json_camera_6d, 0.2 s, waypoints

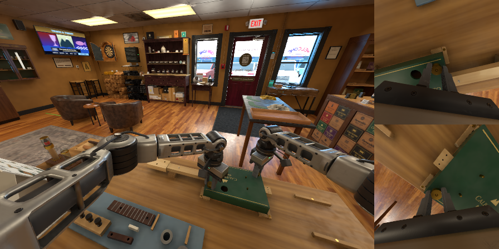R 320 222 572, 0 90 44, -81 26 -52, 23. L 96 246 518, 0 90 44, -69 -32 65, 23. Base. Camera 515, 0 -90 -44
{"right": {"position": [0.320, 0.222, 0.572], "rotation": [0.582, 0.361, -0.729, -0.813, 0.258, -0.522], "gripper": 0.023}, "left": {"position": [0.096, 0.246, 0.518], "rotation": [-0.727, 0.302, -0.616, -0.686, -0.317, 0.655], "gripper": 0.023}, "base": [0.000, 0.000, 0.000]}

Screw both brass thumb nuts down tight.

{"right": {"position": [0.320, 0.221, 0.572], "rotation": [0.582, 0.361, -0.729, -0.813, 0.258, -0.522], "gripper": 0.035}, "left": {"position": [0.096, 0.246, 0.518], "rotation": [-0.726, 0.303, -0.617, -0.688, -0.316, 0.654], "gripper": 0.035}, "base": [0.000, 0.000, 0.000]}
